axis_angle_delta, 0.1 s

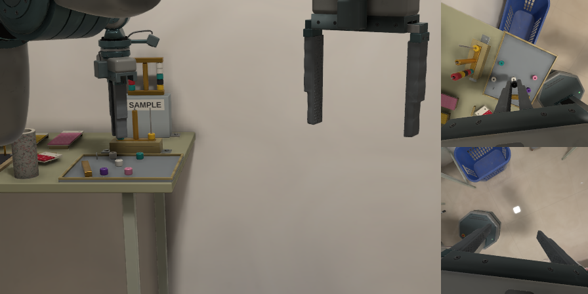R 389 -460 1036, 0 0 -100, 0 -100 0, 128. L 647 251 885, 0 0 -100, -43 -90 0, 15. Camera -477 -885 1244, 77 59 -25, 60 -80 -2

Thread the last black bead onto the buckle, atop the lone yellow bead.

right position: 0.0 0.0 0.0
left position: 3.9 1.1 2.3; rotation: 0.00 0.01 -1.00 10.3; gripper: 1.0
